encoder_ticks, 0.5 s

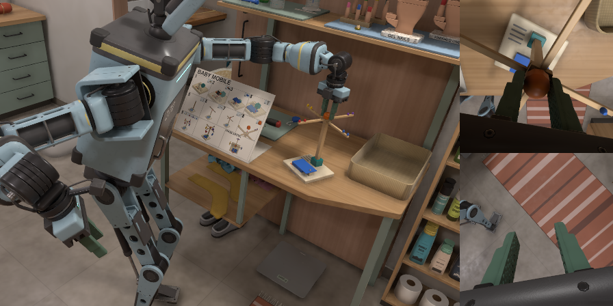R joints 118 140 -83 111 111 -94 121, 116 -609 286, 39 25 -89, 55 -83 1, 42. L joints 106 26 -84 51 -93 95 -104, 632 265 251, 0 0 -100, 77 -64 0, 28. Torso joints 486. Base. Camera 436 -1163 900, -10 84 -53, 98 17 8
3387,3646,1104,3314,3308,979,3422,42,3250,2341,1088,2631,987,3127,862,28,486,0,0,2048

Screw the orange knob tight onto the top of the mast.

3387,3646,1104,3314,3308,979,3422,42,3248,2339,1086,2627,986,3127,882,43,486,0,0,2048
